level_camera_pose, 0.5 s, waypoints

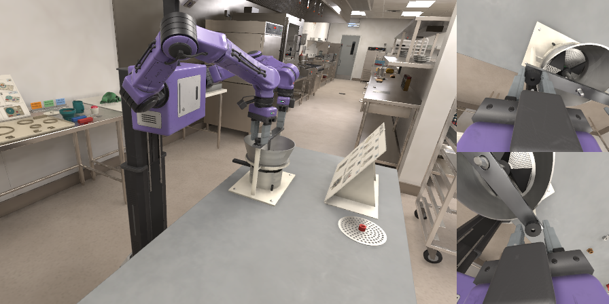R 133 321 913, 0 100 0, 63 0 -78, 41. L 252 322 1134, 0 100 0, -28 0 -96, 33. Base. Camera 567, 2 38 92, 100 -6 0
R533580478500600500563500422041 L563581533500600500472500404033 B500500500

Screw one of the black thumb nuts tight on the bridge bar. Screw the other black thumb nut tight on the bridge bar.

R533581478500600500592500538041 L563581533500600500584500445042
